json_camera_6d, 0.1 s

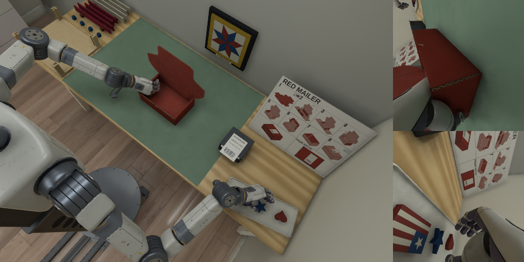R 265 301 947, 48 73 48, 74 -63 21, 48, tips 15 15 125, 21 79 126, 4 78 126, -12 80 122, -27 81 110. L -224 -239 1186, 35 -39 85, -78 -62 3, 4, tips 13 -39 123, 19 -58 125, 4 -57 124, -13 -55 121, -27 -56 108. Base. Camera 1837, 5 -39 -92
{"right": {"position": [0.265, 0.301, 0.947], "rotation": [-0.461, -0.256, 0.850, 0.745, -0.632, 0.214], "gripper": 0.048, "thumb": [0.015, 0.015, 0.125], "index": [0.021, 0.079, 0.126], "middle": [0.004, 0.078, 0.126], "ring": [-0.012, 0.080, 0.122], "little": [-0.027, 0.081, 0.110]}, "left": {"position": [-0.224, -0.239, 1.186], "rotation": [-0.520, 0.675, 0.524, -0.780, -0.625, 0.031], "gripper": 0.004, "thumb": [0.013, -0.039, 0.123], "index": [0.019, -0.058, 0.125], "middle": [0.004, -0.057, 0.124], "ring": [-0.013, -0.055, 0.121], "little": [-0.027, -0.056, 0.108]}, "base": [0.000, 0.000, 0.000]}

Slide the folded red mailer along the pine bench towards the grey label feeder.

{"right": {"position": [0.267, 0.303, 0.949], "rotation": [-0.459, -0.258, 0.850, 0.748, -0.629, 0.213], "gripper": 0.048, "thumb": [0.015, 0.015, 0.125], "index": [0.021, 0.079, 0.126], "middle": [0.004, 0.078, 0.126], "ring": [-0.012, 0.079, 0.122], "little": [-0.027, 0.081, 0.110]}, "left": {"position": [-0.224, -0.238, 1.186], "rotation": [-0.518, 0.672, 0.529, -0.780, -0.625, 0.029], "gripper": 0.000, "thumb": [0.014, -0.062, 0.113], "index": [0.020, -0.046, 0.120], "middle": [0.004, -0.051, 0.122], "ring": [-0.012, -0.052, 0.119], "little": [-0.027, -0.056, 0.108]}, "base": [0.000, 0.000, 0.000]}
